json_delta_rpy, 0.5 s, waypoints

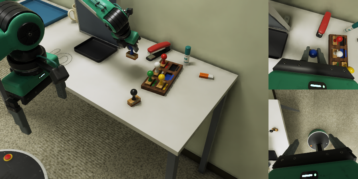R 577 36 337, 0 0 -100, 0 -100 0, 110. L 476 656 106, 7 49 -87, 99 -13 0, 26. Camera 952 -249 774, -35 66 -67, 89 45 -1

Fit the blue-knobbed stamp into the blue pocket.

{"right": {"position": {"x": 0.3, "y": -0.3, "z": -0.1}, "rotation": {"roll": 0.1, "pitch": -0.1, "yaw": 0.0}}, "left": {"position": {"x": 81.9, "y": -4.2, "z": 21.0}, "rotation": {"roll": 0.2, "pitch": -0.1, "yaw": -33.4}, "grip": 0.00}}
